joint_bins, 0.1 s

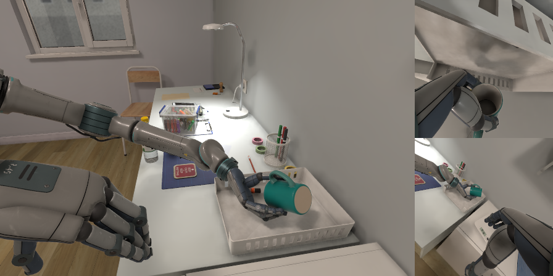R joints 142 30 49 119 80 45 -132, 489 0 929, 0 0 -100, 88 47 0, 93, tips 15 -10 122, 21 103 119, 4 105 123, -13 105 119, -28 101 98. L joints 41 42 134 56 134 35 -61, 755 285 768, 95 -20 25, -5 67 74, 64, tips 15 -7 123, 21 -86 123, 4 -85 123, -13 -80 120, -28 -81 106. Torso joints 706. Camera 648 -130 1152, -15 86 -48, 99 16 -2

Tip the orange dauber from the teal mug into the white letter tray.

128 128 128 128 128 128 128 255 128 128 128 128 128 128 128 128 128 128 128 128 128 128 128 128 128 128 128 128 128 128 133 128 128 128 128 128 128 128 128 128 128 128 128 128 128 128 128
